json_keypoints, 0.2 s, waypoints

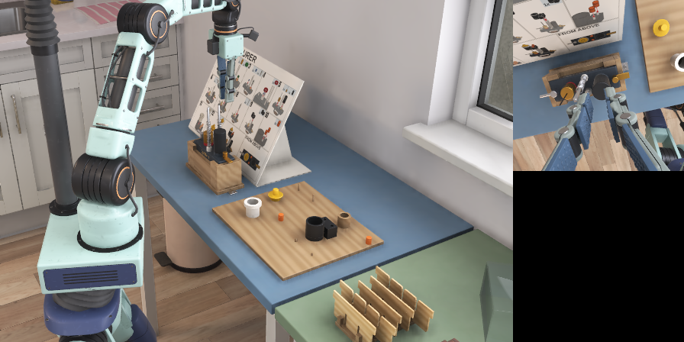R 345 474 278, 0 2 -100, 41 -91 -1, 19. Base. Camera 188 -1323 1001, 12 87 -48, 99 -13 1
{"arm": {"points": [345.0, 472.0, 397.8, 336.9, 491.7, 278.1, 352.9, 456.0, 277.6]}, "base": [0.0, 0.0, 0.000]}

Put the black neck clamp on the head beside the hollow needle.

{"arm": {"points": [368.3, 432.1, 380.6, 352.9, 467.5, 260.8, 383.2, 398.0, 260.4]}}
